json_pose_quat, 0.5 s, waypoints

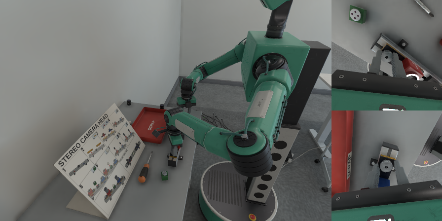R 441 40 80, 1 0 -100, -89 -45 -1, 33. L 444 374 80, 0 0 -100, 46 -89 0, 23. Base. Camera 313 1031 744, 21 -82 -54, -97 -25 -1
{"right": {"position": [0.441, 0.040, 0.080], "rotation": [0.002, -0.851, 0.525, -0.004], "gripper": 0.033}, "left": {"position": [0.444, 0.374, 0.080], "rotation": [0.001, 0.971, 0.238, -0.001], "gripper": 0.023}, "base": [0.000, 0.000, 0.000]}

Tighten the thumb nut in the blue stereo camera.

{"right": {"position": [0.442, 0.040, 0.080], "rotation": [0.000, -1.000, -0.001, -0.002]}, "left": {"position": [0.445, 0.374, 0.080], "rotation": [0.000, 0.950, -0.313, 0.004], "gripper": 0.000}}
